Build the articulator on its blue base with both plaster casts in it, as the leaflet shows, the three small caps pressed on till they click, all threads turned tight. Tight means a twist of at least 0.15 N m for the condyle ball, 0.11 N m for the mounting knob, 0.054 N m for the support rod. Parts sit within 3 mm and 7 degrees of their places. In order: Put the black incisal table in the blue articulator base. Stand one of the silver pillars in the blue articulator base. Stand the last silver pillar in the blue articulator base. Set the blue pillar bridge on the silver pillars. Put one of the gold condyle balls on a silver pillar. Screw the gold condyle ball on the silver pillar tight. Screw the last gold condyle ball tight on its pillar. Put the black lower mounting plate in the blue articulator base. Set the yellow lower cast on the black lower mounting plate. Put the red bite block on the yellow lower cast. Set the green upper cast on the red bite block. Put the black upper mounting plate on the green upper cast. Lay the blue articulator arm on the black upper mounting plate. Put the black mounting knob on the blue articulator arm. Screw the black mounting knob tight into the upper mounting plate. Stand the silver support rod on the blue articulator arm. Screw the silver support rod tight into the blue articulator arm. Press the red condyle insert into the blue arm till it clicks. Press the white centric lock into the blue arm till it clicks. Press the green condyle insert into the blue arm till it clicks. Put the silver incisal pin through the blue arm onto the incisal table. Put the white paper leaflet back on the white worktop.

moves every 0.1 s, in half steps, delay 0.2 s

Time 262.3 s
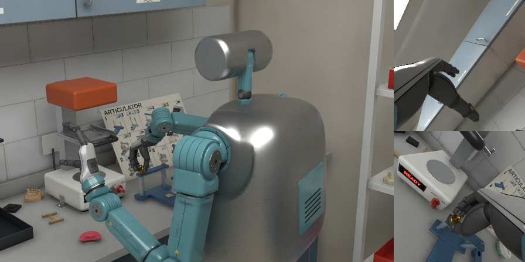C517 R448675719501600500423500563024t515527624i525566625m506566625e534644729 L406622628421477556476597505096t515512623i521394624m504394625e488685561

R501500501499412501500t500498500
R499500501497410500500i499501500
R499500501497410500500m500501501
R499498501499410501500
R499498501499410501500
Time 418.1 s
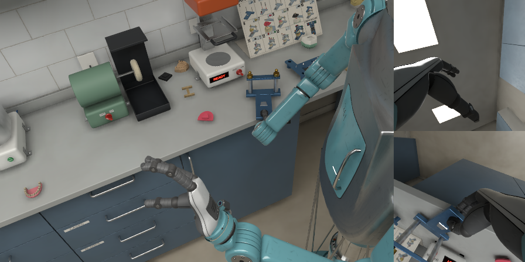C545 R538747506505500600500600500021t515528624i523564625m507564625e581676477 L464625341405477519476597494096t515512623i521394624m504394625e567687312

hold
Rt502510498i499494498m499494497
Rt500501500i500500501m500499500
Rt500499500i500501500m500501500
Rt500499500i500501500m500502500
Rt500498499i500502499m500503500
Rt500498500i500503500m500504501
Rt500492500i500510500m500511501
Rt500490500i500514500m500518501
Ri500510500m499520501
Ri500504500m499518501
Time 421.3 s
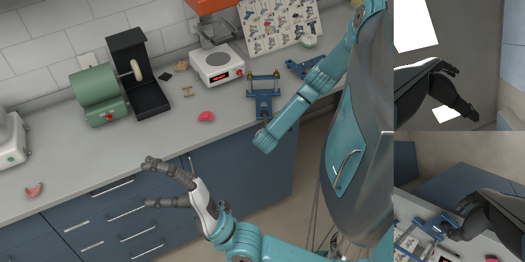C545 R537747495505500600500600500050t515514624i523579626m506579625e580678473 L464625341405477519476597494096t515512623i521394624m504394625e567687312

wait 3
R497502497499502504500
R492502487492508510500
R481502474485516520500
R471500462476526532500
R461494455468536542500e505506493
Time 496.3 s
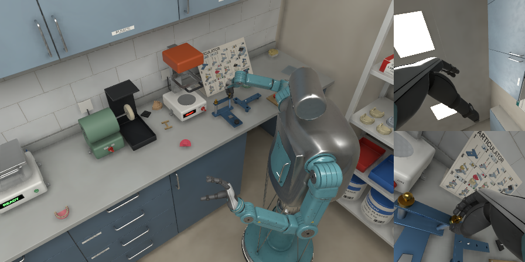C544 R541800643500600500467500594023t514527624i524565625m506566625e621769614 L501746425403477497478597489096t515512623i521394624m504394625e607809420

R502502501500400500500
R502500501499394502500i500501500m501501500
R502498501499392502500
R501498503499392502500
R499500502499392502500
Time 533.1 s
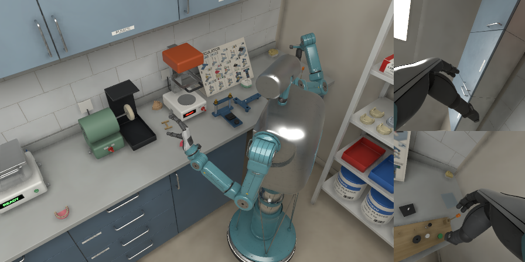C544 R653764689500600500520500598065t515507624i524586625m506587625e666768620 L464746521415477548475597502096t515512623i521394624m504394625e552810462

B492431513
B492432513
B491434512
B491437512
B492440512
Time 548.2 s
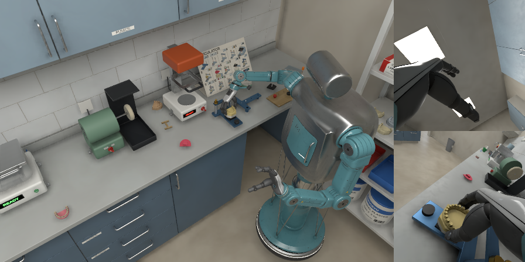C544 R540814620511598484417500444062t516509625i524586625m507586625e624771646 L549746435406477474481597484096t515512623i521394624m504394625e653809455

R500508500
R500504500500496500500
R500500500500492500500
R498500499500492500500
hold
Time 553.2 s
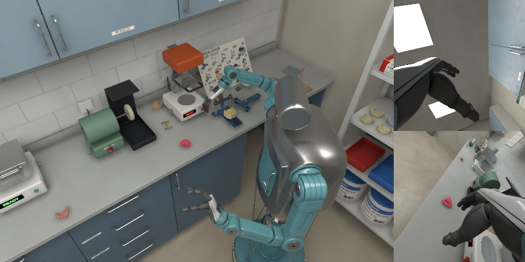C544 R511779583500600500407500462079t515500625i523594625m507594625e595760598 L475746411403478501478597490096t515512623i521394624m504394625e577809400

B558538464
B557538464
B556537465
B555536466
B552534468
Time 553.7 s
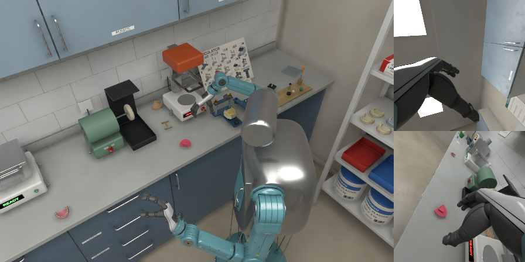C544 R495779571500600500403500476079t515500625i523594625m507594625e581760575 L435746406404477514476597493096t515512623i521394624m504394625e534809381

B549532470
B546531471
B543529473
B539526476
B535523479
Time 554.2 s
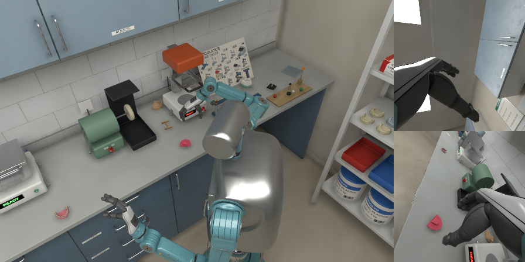C544 R480779564500600500401500488079t515500625i523594625m507594625e566760557 L400746407406477526476597496096t515512623i521394624m504394625e497809370

B530520481
B525517484
B520514487
B515511490
B510507494
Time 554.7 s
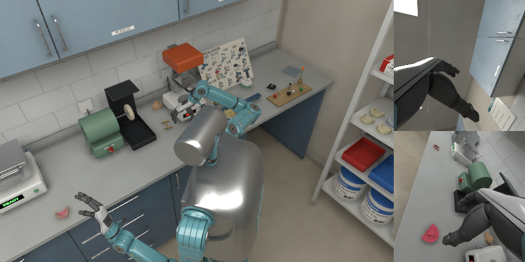C544 R470779560500600500400500495079t515500625i523594625m507594625e557760548 L379747409408478533476597498096t515512623i521394624m504394625e475809366

B505503497
hold
hold
hold
hold
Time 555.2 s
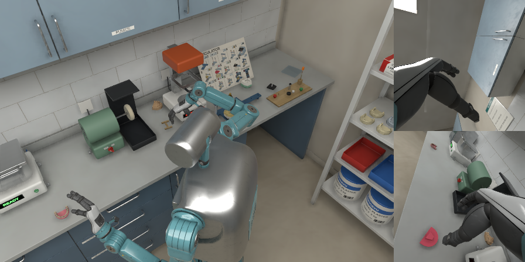C544 R468779559500600500400500497079t515500625i523594625m507594625e555760546 L375746410409477535475597498096t515512623i521394624m504394625e471809365

hold
hold
R500504500t500499500
R502524501t500502500i500499500m500499500
R503548502t500507501i500496501m499496500
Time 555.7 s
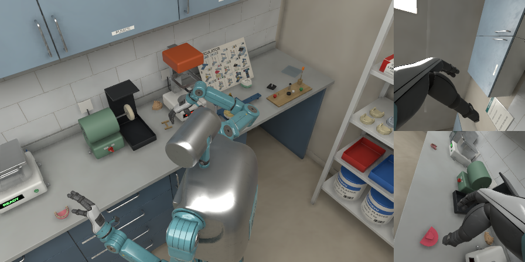C544 R468779559500600500400500497079t515500625i523594625m507594625e555760546 L375746410409477535475597498096t515512623i521394624m504394625e471809365

R505568503500502500500t500501500i500499500m500499500
R507580504
R507588504500502500500t500497499m500501500
R507590504
R507584504e512514481
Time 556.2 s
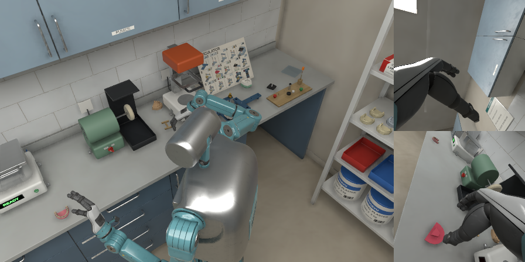C544 R470797560500600500400500498076t515501625i523593625m507593625e559766541 L375746410409478535475597498096t515512623i521394624m504394625e471809365

R505576503500502500500
R503560502
R503540502
R502520501502500501500
hold
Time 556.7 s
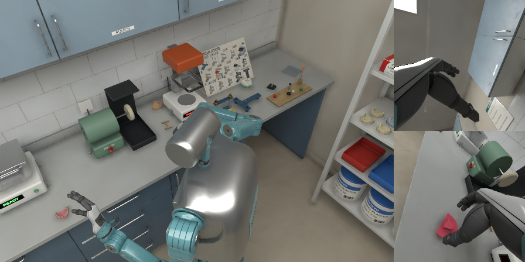C544 R471816561500600500400500499077t515501624i524593625m506593625e561769537 L375746410409478535475597498096t515512623i521394624m504394625e471809365

hold
R500500500
R500504500
R498520499
R498538499500502500500
R498546499
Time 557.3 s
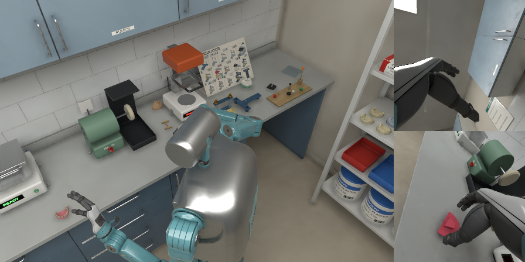C544 R471817561500600500400500499077t515501624i524593625m506593625e561770536 L375746410409477535475597498096t515512623i521394624m504394625e471809365

R500542500
R500524500
hold
hold
hold
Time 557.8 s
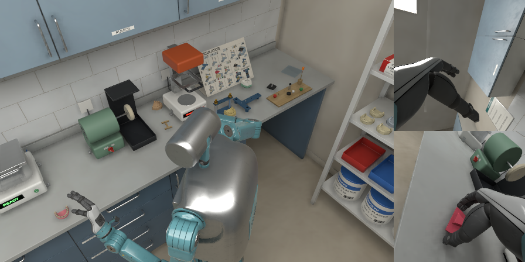C544 R471827561500600500400500500077t515501624i524593625m506593625e560772535 L375746410409478535475597498096t515512623i521394624m504394625e471809365

Rt500507500i500495500m500495500
Rt500512500i500489500m500489500
Rt500512500i500488500m500488500
Rt500503500i500499500m500499500
Rt500509500i500499500m500499499
Rt501516499i500496500m500496499
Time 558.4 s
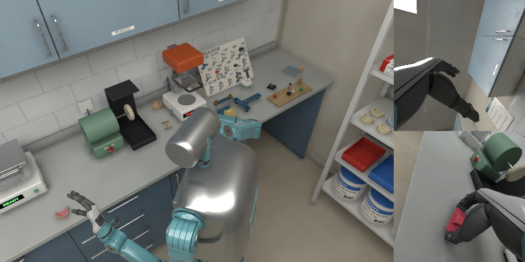C544 R471826561500600500400500500063t515507624i524585626m506585626e560772535 L375746410409477535475597498096t515512623i521394624m504394625e471809365

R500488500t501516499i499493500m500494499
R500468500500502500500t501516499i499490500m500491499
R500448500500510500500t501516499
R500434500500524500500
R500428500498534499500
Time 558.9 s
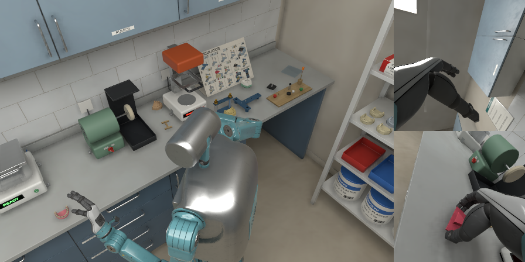C544 R471820561500600500400500503061t515509624i524586626m506586625e561771535 L375746410409477535475597498096t515512623i521394624m504394625e471809365

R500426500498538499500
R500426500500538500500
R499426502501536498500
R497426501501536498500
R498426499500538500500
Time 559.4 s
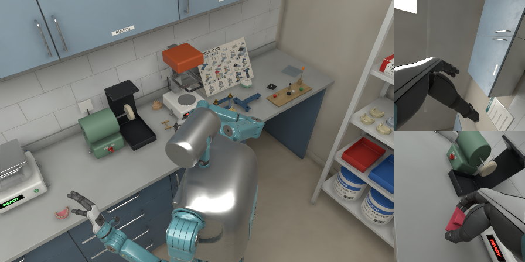C544 R471800561500600500407500536061t515509624i524586626m506585625e561770536 L375746410409477535475597498096t515512623i521394624m504394625e471809365

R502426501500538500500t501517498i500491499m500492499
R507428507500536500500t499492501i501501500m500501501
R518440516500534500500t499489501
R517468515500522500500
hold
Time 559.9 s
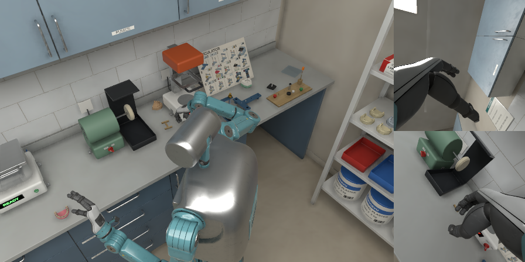C544 R472781563500600500424500565046t515518624i524579625m506579625e556766543 L375746410409477535475597498096t515512623i521394624m504394625e471809365

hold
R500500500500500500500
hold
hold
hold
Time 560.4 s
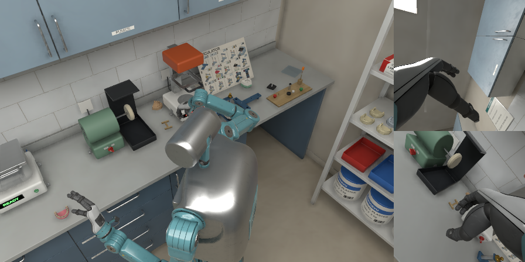C544 R473780563500600500427500568050t515514624i524579626m506580625e556766543 L375746410409477535475597498096t515512623i521394624m504394625e471809365

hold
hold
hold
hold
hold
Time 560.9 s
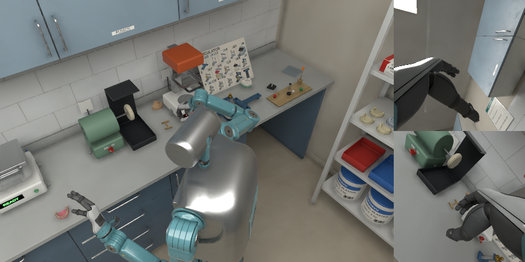C544 R473780563500600500427500568050t515514624i524579626m506580625e556766543 L375746410409477535475597498096t515512623i521394624m504394625e471809365

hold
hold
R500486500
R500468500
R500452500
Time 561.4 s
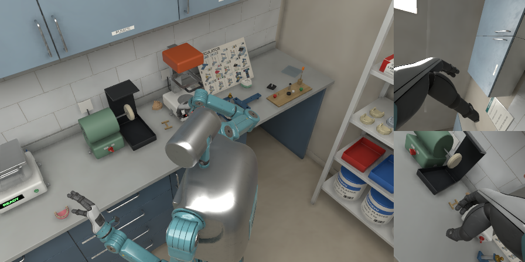C544 R473779563500600500427500568050t515514624i524579626m506580625e555765543 L375746410409477535475597498096t515512623i521394624m504394625e471810365

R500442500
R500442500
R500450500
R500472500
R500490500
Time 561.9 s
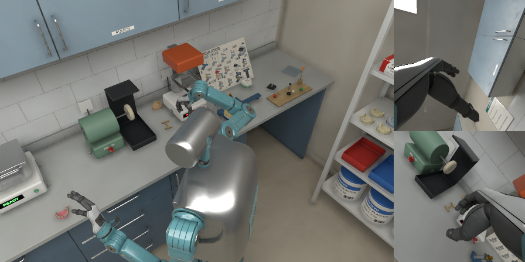C544 R473765563500600500427500568050t515514624i524579626m506580625e550759549 L375746410409477535475597498096t515512623i521394624m504394625e471809365

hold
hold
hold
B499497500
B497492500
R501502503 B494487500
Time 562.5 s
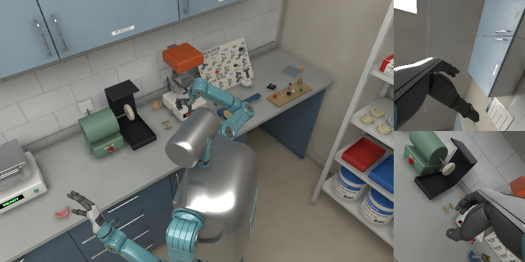C544 R474763564500600500427500568050t515514624i524579626m506580625e550759550 L375747410409478535475597498096t515512623i521394624m504394625e471809365

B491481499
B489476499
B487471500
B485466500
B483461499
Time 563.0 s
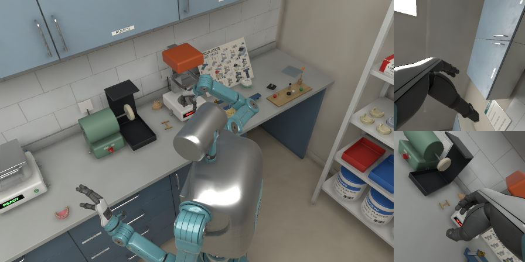C544 R482763573500600500427500568050t515514624i524579626m506580625e559759560 L383747420409477535475597498096t515512623i521394624m504394625e479809375

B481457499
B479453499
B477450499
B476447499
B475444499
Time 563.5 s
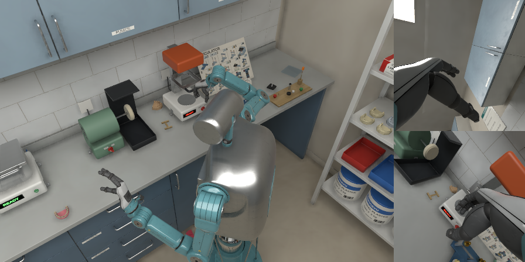C544 R501764594500600500427500568050t515514624i524579626m506580625e577759580 L401747441409477535475597499096t515512623i521394624m504394625e497809396

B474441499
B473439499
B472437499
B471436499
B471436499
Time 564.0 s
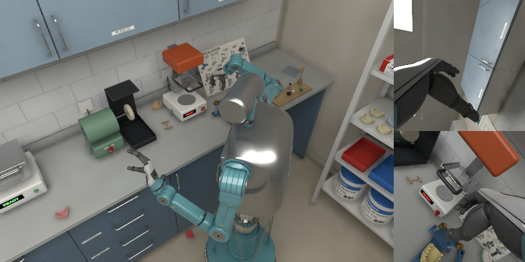C544 R525764622500600500427500569050t515514624i524579626m506580625e602759608 L426746469409477535475597499096t515512623i521394624m504394625e521809423

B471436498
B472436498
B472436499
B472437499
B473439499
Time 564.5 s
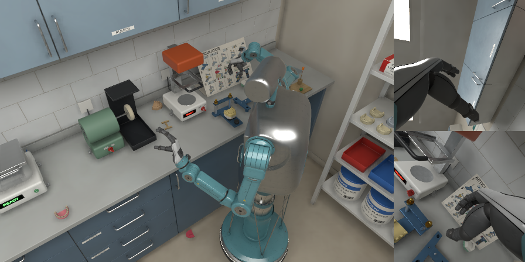C544 R553764652500600500428500569050t515514624i524579626m506580625e629759637 L452746500409477536475597499096t515512623i521394624m504394625e548809453

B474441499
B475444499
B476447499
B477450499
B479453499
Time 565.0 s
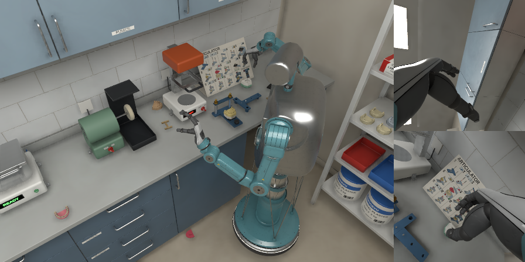C544 R577764679500600500428500569050t515514624i524579626m506580625e653759664 L476746527410477536475597499096t515512623i521394624m504394625e571810480

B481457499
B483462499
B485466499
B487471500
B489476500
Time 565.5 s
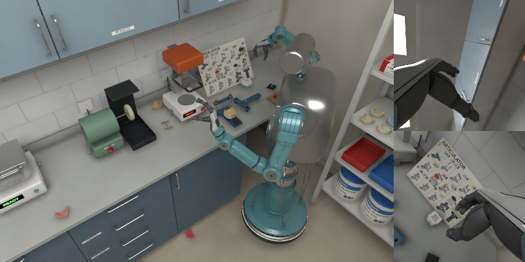C544 R595764698500600500428500570050t515514624i524579626m506580625e671759682 L493746547410477537475597499096t515512623i521394624m504394625e588810499

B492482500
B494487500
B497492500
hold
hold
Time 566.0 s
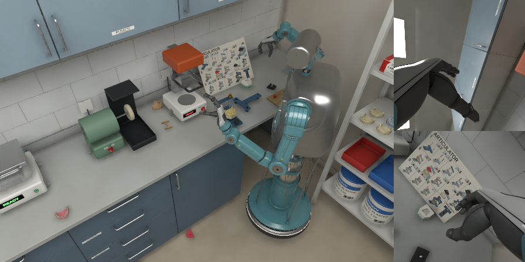C544 R602764705500600500428500570050t515514624i524579626m506580625e678759690 L500746554410477537475597499096t515512623i521394624m504394625e595810507

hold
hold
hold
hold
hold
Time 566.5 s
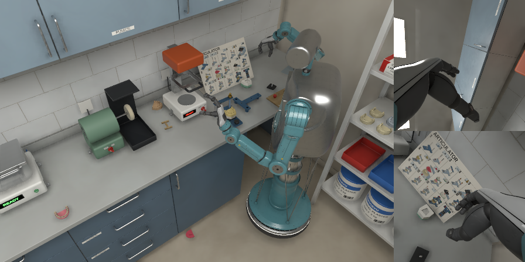C544 R602764705500600500428500570050t515514624i524579626m506580625e678759690 L500746554410477537475597499096t515512623i521394624m504394625e595809507

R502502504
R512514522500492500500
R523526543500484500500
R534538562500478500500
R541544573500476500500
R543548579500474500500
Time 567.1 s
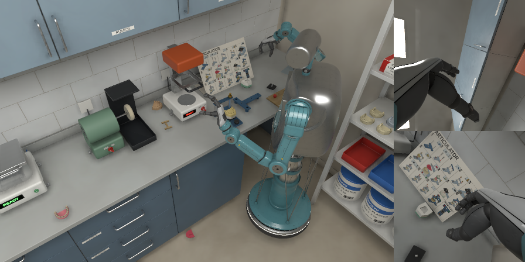C544 R605767712500600500423500564050t515514624i524579626m506580625e681764686 L500746554410477537475597499096t515512623i521394624m504394625e595809507

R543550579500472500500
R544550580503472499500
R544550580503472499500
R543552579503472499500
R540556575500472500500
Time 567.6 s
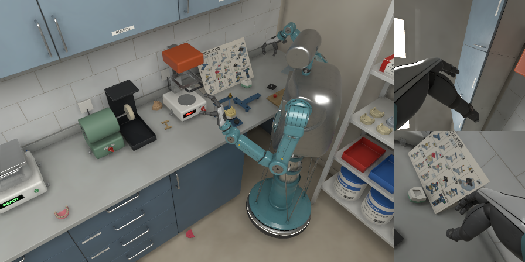C544 R616781733500600499409500542050t515514624i524579626m506580625e682768683 L500746554410477537475597499096t515512623i521394624m504394625e595809507

R530566557500474500500e489488514
R520572536503476499500e492494509
R511564516503484499500
R504548505503492499500
R500526500
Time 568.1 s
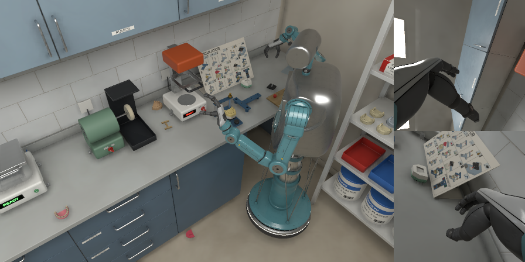C544 R624798748500600499402500519050t515514624i524579626m506580625e679766686 L500746554410478537475597499096t515512623i521394624m504394625e595810507

hold
hold
hold
hold
Rt500499500i500502500m500499500
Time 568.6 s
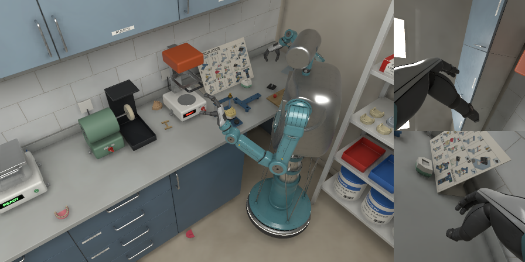C544 R624802749500600500402500517050t515514624i524579626m506580625e679768685 L500746554410477537475597499096t515512623i521394624m504394625e595810507

Rt500494501i498508501m499491497
Rt500487501i495517501m498474481
Rt500480500i494518500m499468462
Rt501484499i495514498m501477458
Rt500487497i496509497m501491471
Rm501499488
Rt500496499m501500495
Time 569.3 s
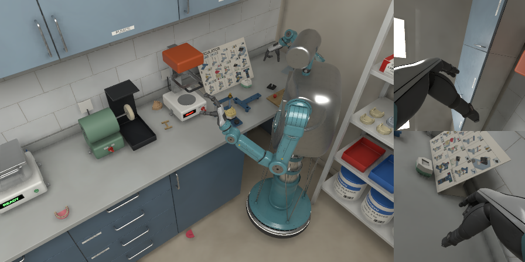C544 R624802749500600500402500517065t515493625i517602625m506544582e679768685 L500746554410477537475597499096t515512623i521394624m504394625e595810507

hold
hold
hold
R500484500500510500500t500505501i500495500
R498468499500522500500t500511501i500489500
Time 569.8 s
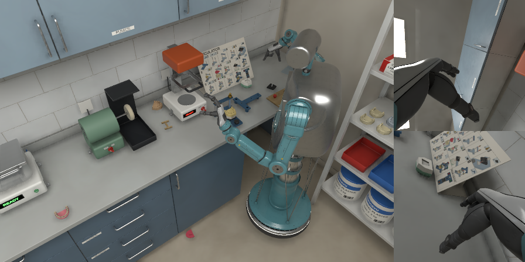C544 R624802749500600500402500517070t515488623i516602625m507544574e679768685 L500746554410477537475597499096t515512623i521394624m504394625e595810507

R493462493500528500500t500511501i500490500
R486466484500530500500t500513500i500494498
R477476476500530500500t500512500i500493499
R470488472500532500500t500512500i500495500
R467496470498532499500t500505500i500494500
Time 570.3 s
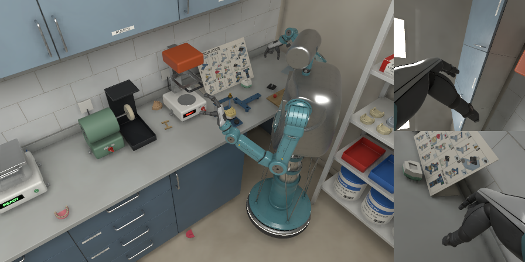C544 R622795746500600501408500538048t515503624i516589625m507544574e682769682 L500746554410477537475597499096t515512623i521394624m504394625e595810507

R465498469500530500500t500504500i500495500
R465500469499530502500
R469500471499528502500t500512499i500488499m500500498
R481500481500518500500t500499500i500499500m499500500
R493500493t500499500
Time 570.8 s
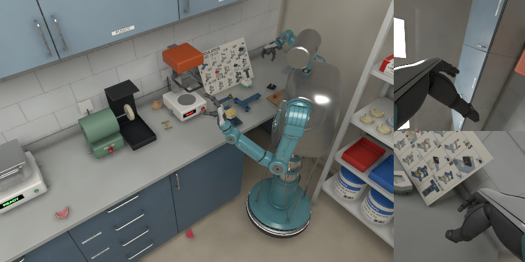C544 R613794738500600500423500563034t515513624i516580625m507544574e683772680 L500746554410477537475597499096t515512623i521394624m504394625e595810507

hold
Rm500500501
B500501500
R500500500 B502506498
B504514495
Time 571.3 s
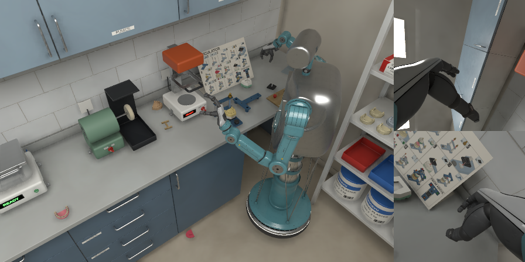C544 R612794736500600500426500567033t515514624i516580625m506544574e683772680 L500746554410477537475597499096t515512623i521394624m504394625e595810507

B507525491
B510535487
B512543484
B514550482
B516555480
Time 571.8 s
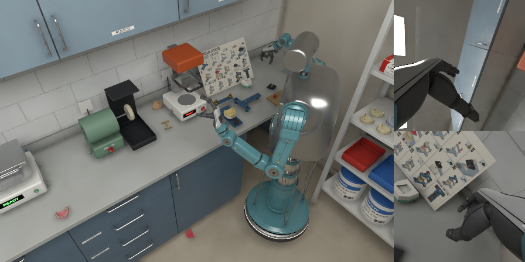C544 R610794726500600500428500570033t515514624i516580625m506544575e678772665 L492746548411477540475597500096t515512623i521394624m504394625e584810495

B518559479
B518561478
B518561478
B518560478
B517557479
